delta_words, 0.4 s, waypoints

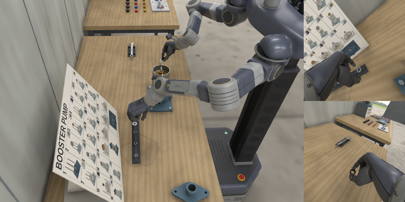R 91 877 1253, -38 92 -11, -28 0 96, 7, tips 15 31 124, 15 63 125, 6 44 68, -10 41 60, -21 40 54. L -47 906 804, 0 100 1, 100 0 8, 21, tips 15 -22 125, 15 -72 125, 6 -43 74, -10 -40 66, -22 -39 60. Base. Camera 959, 2 70 71, 100 -2 0

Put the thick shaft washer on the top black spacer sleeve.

R left 8 up 62 near 75 ccw 6 close 7t501511497i501489497m500500496r500501497l500501498 L right 0 open 1t500500500i500500500m500500500r500500500l500500500 B500500500
